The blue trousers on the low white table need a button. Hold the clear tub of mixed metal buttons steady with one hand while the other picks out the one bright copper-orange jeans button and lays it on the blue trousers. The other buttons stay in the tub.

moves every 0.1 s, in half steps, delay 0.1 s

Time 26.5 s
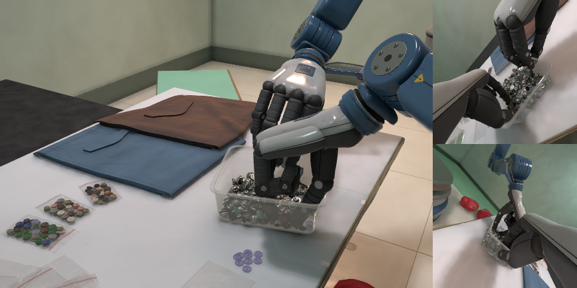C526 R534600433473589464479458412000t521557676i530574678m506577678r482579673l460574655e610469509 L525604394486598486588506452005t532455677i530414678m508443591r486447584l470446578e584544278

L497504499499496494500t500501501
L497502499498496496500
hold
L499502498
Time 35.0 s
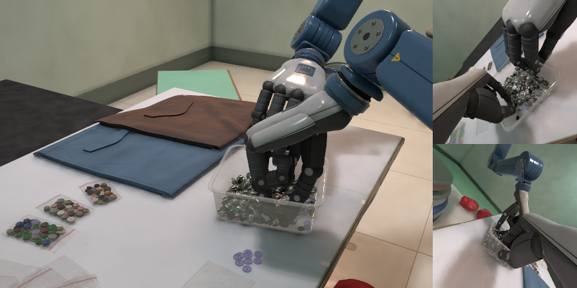C526 R534600433473589464479458412000t521556676i530575678m505576677r483578673l460574655e610469509 L525602395497598481592495461000t532447678i531413679m508443591r486447584l470446578e583545285

hold
L502488499
Rt501508498 L503478501
L501470502
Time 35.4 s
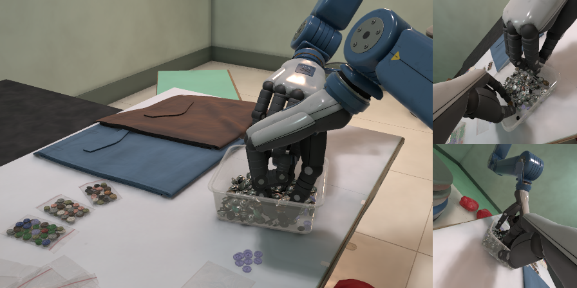C526 R534600433473589464479458412000t521556676i530575678m505576677r483578673l460574655e610469509 L525601395497598481592495461000t532448678i531413679m508443591r486447584l470446578e582545285

L500466504
L499460503e484496508
L499456503e480496510
L492452506e480496514
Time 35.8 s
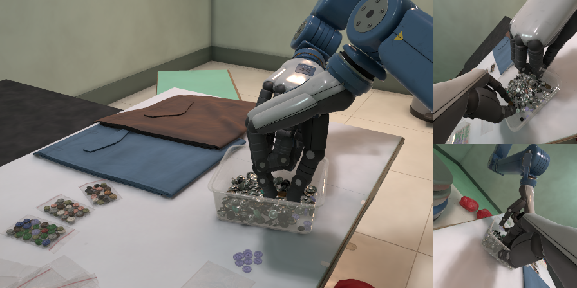C526 R534600433473589464479458412000t521556677i530575678m505576677r483578673l460574655e610469509 L525594395497598482592495461000t532448678i531413679m508443591r486447584l470446578e581545286

L486450511e477496522
L471450518
L461456525
L451462532
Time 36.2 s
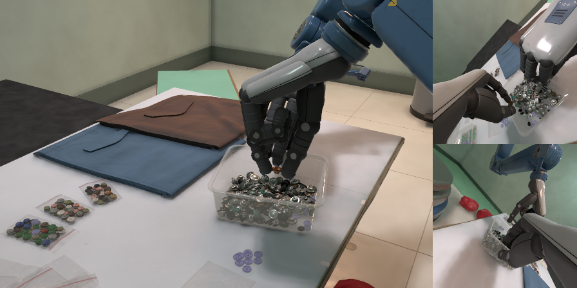C526 R534600433473589464479458412000t521556677i530575678m505576677r483578673l460574655e610469509 L521584398497598482592495461000t532448678i531413679m508443591r486447584l470446578e576544289

L446470540501502502500
L437478544
L434484547501502502500
L432488553502502504500e457484554
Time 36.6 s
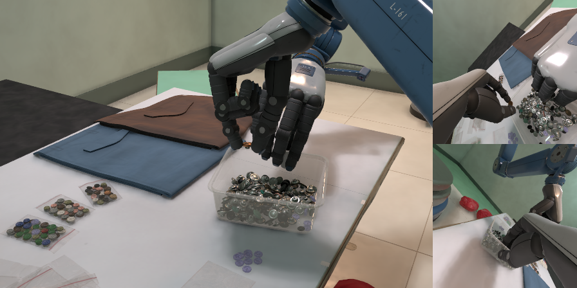C526 R534600433473589464479458412000t521556677i530575678m505576677r483578673l460574655e610469509 L509578406497598481592495460000t532448678i531413679m508443591r486447584l470446578e568543300

L432494553503504505500
L433500555
L433506555503504505500
L433510555
